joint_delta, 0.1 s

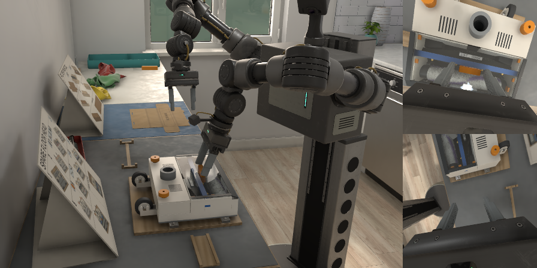R joints 137 36 -124 125 -45 22 -68, 458 -169 186, 11 32 -94, 94 -33 0, 60. L joints 110 17 -106 113 -68 -6 -13, 531 84 86, 33 -12 -94, -33 -94 1, 67. Torso joints 650. Base. Camera 1120 1040 616, -49 -80 -36, -86 51 2

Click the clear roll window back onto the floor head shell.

R502500501500499502501500 L536505509504494538505507 T498 B500500500
